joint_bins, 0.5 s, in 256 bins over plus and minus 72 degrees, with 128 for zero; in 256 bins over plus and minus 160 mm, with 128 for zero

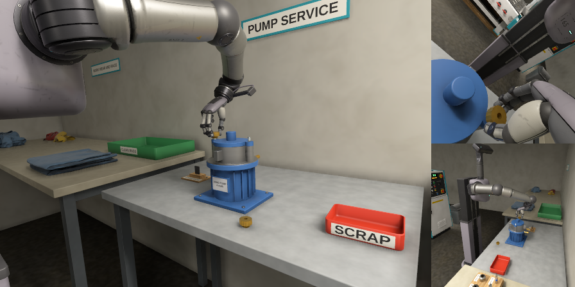R joints 99 20 60 62 138 97 45, 488 -80 202, 1 1 -100, -98 20 0, 22, tips 13 22 105, 20 56 106, 5 57 105, -8 34 49. Torso joints 823. Base. Camera -114 -596 292, 75 64 -15, 64 -76 -5

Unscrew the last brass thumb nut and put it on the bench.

143 119 116 160 86 124 50 21 128 128 128 128 128 128 128 128 128 128 129 127 128 128 128 128
